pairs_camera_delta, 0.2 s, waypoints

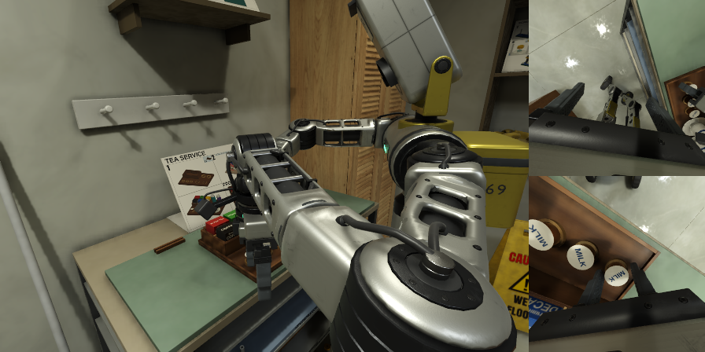R -37 228 761, 4 95 31, -1 31 -95, 47. L -7 164 474, 4 95 32, -12 -31 94, 110. Base. Camera 501, -4 -95 -31

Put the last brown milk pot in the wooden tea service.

R: position x=+0 y=-21 z=-5 | L: position x=+0 y=+0 z=+0 grip=+1 | base forward=+0 left=+0 turn_left=+0.0
